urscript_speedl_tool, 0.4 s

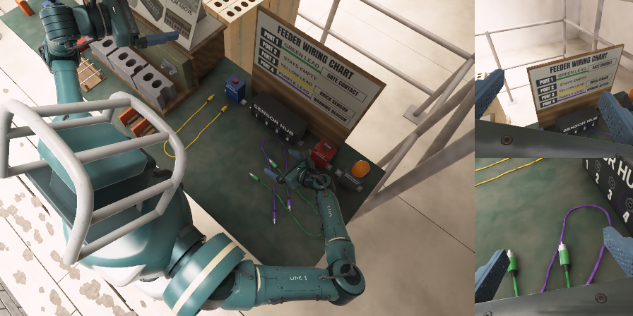R 157 988 419, -55 55 63, 76 1 65, 110. L -164 479 567, 87 23 44, 38 27 -88, 110. Base. Camera 1071, 0 92 40, 100 0 0

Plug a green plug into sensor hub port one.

speedl(in_tool([-0.008, 0.000, 0.001, -0.01, -0.02, 0.00]), a=5) # right
rq_move(0) # right
speedl(in_tool([0.000, 0.000, 0.000, 0.00, 0.00, 0.00]), a=5) # left
rq_move(0) # left
set_base([0.000, 0.000, 0.000])
